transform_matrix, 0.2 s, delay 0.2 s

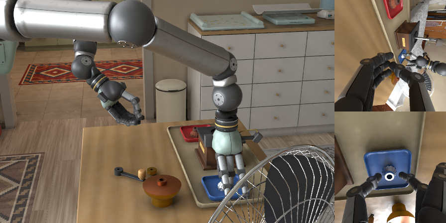R 584 -491 39, -1 -4 -100, -28 -96 4, 39, tips 0 -29 145, 23 101 131, 0 28 147, -23 102 129. L 464 -169 118, 51 -61 -61, 39 -47 79, 0, tips 0 7 142, 23 -2 146, 0 -7 148, -23 -2 146. Base. Camera -12 -1372 663, 40 83 -38, 90 -44 -1
right matrix: 0.960 -0.281 -0.007 0.584 -0.281 -0.959 -0.042 -0.491 0.005 0.042 -0.999 0.039; gripper: 0.039; thumb: 0.000 -0.029 0.145; index: 0.023 0.101 0.131; middle: 0.000 0.028 0.147; ring: -0.023 0.102 0.129
left matrix: 0.767 0.391 0.509 0.464 0.642 -0.470 -0.606 -0.169 0.003 0.791 -0.611 0.118; gripper: 0.000; thumb: 0.000 0.007 0.142; index: 0.023 -0.002 0.146; middle: 0.000 -0.007 0.148; ring: -0.023 -0.002 0.146
base: 0.000 0.000 0.000

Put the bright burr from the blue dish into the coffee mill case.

right gripper: 0.016; thumb: 0.000 -0.017 0.145; index: 0.023 0.103 0.129; middle: 0.000 0.015 0.147; ring: -0.023 0.103 0.129
left matrix: 0.767 0.390 0.510 0.465 0.642 -0.470 -0.606 -0.169 0.003 0.792 -0.610 0.118; thumb: 0.000 -0.013 0.131; index: 0.023 0.007 0.141; middle: 0.000 0.006 0.141; ring: -0.023 0.007 0.141
